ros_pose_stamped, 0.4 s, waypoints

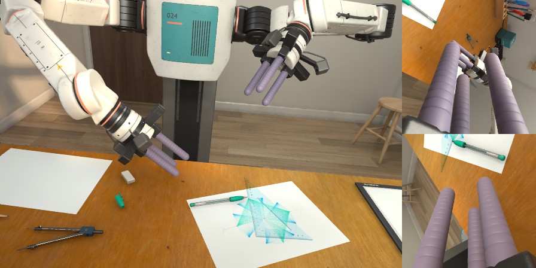R 632 30 88, -9 76 -65, 96 -11 -25, 33. L 578 195 254, 62 -48 -62, 69 -4 72, 36. Camera 1175 85 463, -88 -1 -47, -5 100 7
right_pose: {position: {x: 0.6318, y: 0.0297, z: 0.0880}, orientation: {x: -0.710, y: -0.566, z: -0.222, w: 0.355}}
right_gripper: {position: 0.0331}
left_pose: {position: {x: 0.5782, y: 0.1945, z: 0.2539}, orientation: {x: 0.712, y: 0.550, z: 0.111, w: 0.422}}
left_gripper: {position: 0.0360}

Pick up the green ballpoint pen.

right_pose: {position: {x: 0.6351, y: 0.1325, z: 0.0591}, orientation: {x: -0.698, y: -0.567, z: -0.156, w: 0.409}}
right_gripper: {position: 0.0241}
left_pose: {position: {x: 0.5842, y: 0.1400, z: 0.2500}, orientation: {x: 0.767, y: 0.456, z: 0.189, w: 0.409}}
left_gripper: {position: 0.0270}
